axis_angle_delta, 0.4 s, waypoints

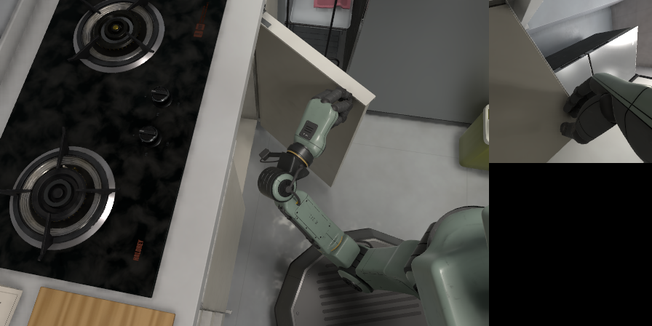R 500 52 695, 40 -77 -50, 58 -20 79, 20, tips 20 36 148, 31 76 150, 8 75 150, -13 48 80. Base. Camera 38 299 1615, 36 1 -93, -14 -99 -6

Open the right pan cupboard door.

position: 5.5 -8.2 0.1; rotation: 0.63 -0.42 -0.65 12.9; gripper: 2.1; thumb: 0.0 0.0 0.0; middle: 0.0 0.1 0.0; ring: 0.0 0.0 -0.1
base: 0.0 0.0 0.0
